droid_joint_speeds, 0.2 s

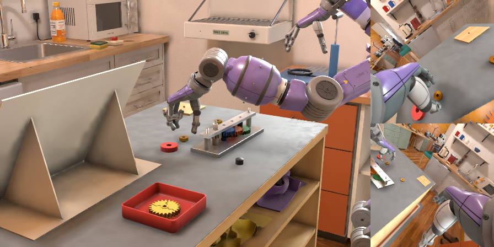R joints 155 17 -80 126 -87 99 -70, 353 39 215, 0 0 -100, 100 0 0, 96, tips 15 -12 123, 21 106 124, 4 106 125, -13 107 122. L joints 91 49 -25 60 65 -77 -23, 642 439 44, 0 -1 -100, -96 27 0, 49, tips 15 -15 125, 24 -78 126, 6 -78 125, -10 -41 66. Torso joints 354. Base. Camera 208 1703 489, 31 -90 -31, -95 -32 -1

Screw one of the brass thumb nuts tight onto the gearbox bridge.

[0.00, 0.00, 0.00, 0.00, 0.00, 0.00, 0.00, 0.00, 0.000, 0.000, 0.000, 0.000, 0.000, 0.000, 0.000, 0.000, 0.000, 0.000, 0.000, 0.000, -0.03, 0.01, 0.01, 0.02, 0.01, 0.02, 0.00, 0.49, 0.000, 0.000, 0.000, 0.000, 0.000, 0.000, 0.000, 0.000, 0.000, 0.000, 0.000, 0.000, 0.000, 0.000, 0.000, 0.00]
